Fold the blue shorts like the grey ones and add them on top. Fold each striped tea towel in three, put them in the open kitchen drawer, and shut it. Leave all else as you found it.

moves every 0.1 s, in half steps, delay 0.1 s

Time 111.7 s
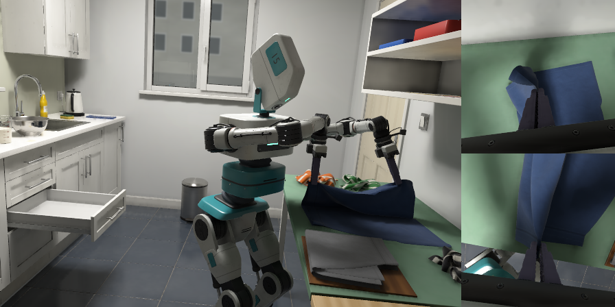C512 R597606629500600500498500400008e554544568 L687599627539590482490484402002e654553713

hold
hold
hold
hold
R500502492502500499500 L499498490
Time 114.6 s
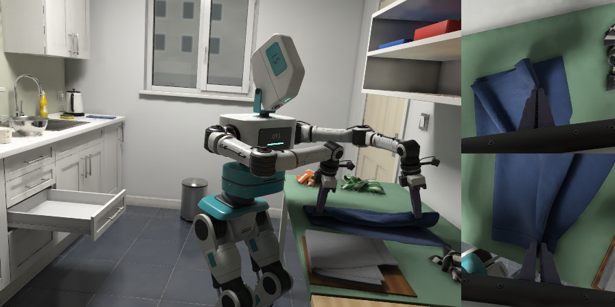C512 R597625596500595530499530405008e530567542 L688620579529596499488502401002e651556653

R499522484506500500500 L499540475505500503500
R500520485506500500500 L500534479
R499514490 L500524485502502499500
R499506496 L500512492
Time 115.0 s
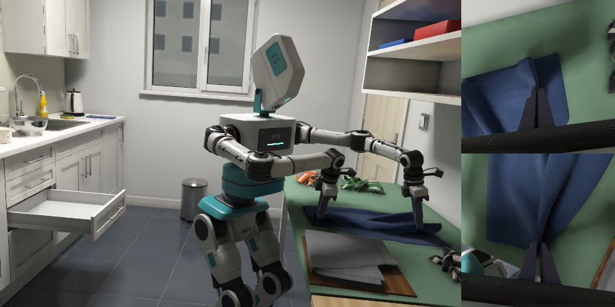C512 R597629593500594534499534406008e528571541 L688628575528596502488505401002e647560646

R499502498500500500500 L499502498500500500500
L500500500
hold
hold
hold
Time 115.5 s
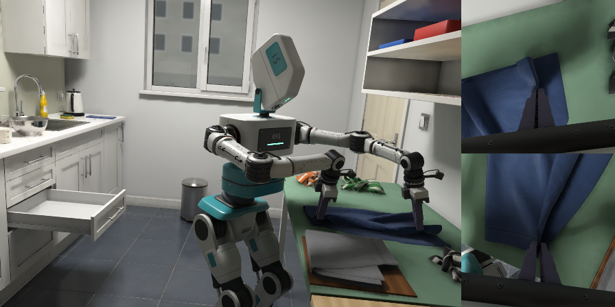C512 R597630593500594534499534406008e528571541 L688628575528596502488505401002e647560645

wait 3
R499504496502500499500 L501506498498500501500
R496510495 L504514493497500503500
R496512493504500501500 L505518490497500503500
R496512495 L504518491497502503500
R496510495504500499500 L505516490497502503500
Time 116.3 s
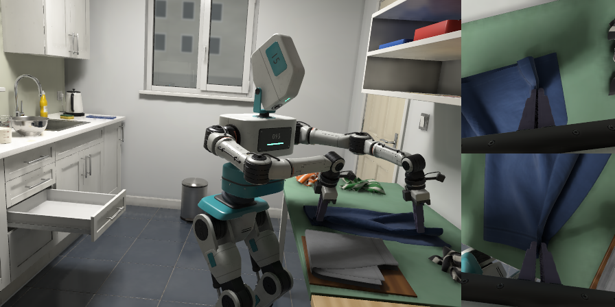C512 R597631592500593536499536407008e526573540 L688631573526597500488503401002e646563644

R496510493502500499500 L505516490497500503500
hold
R499504498 L501504498
hold
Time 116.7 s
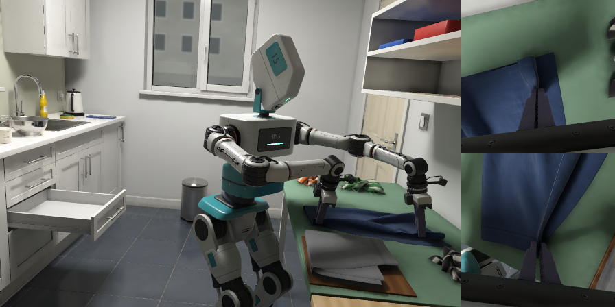C512 R596633591500593537499537407008e525574540 L689634572524597498487501401002e645564643

hold
L500500500
R499498498500500500510 L500500500498500501510
R499498496500500500505 L501498496
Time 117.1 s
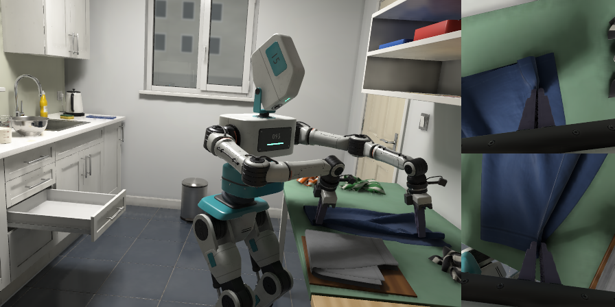C512 R596633591500593537499537407008e525574540 L689634572524597498487501401002e645564643

R498498494500500500518 L500498492500500500522
R498498492 L497498488
R500498494 L500498492
R501498498
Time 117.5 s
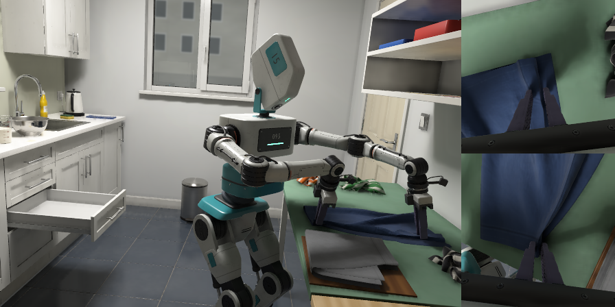C512 R596633590500593537499537407026e525574539 L689633570524597498487501401024e643564641

L499500498
hold
hold
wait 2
R499492496 L499492498
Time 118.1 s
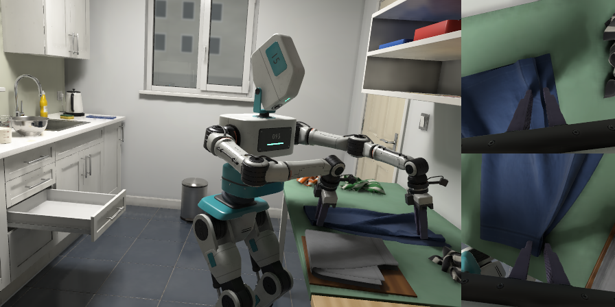C512 R596633590500593537499537407026e525573540 L689633570524597498487501401024e643564640

R498484494 L499484496
R499474490 L496474495
R499470488 L494470493e497480497
R498468486e497490497 L495468491e494476493
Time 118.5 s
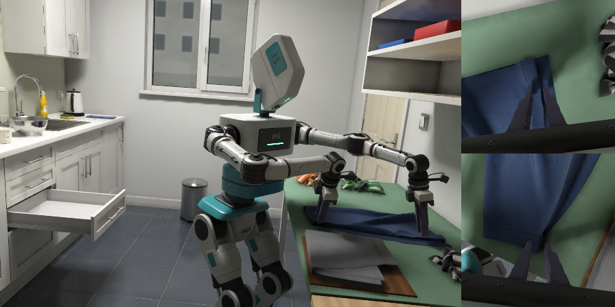C512 R596628588500593537499537407026e524571539 L688628569524597497487500401024e643561639

R499468488e494482495 L495468491
R499474490 L496474493
R500480492 L496478495
R499490496
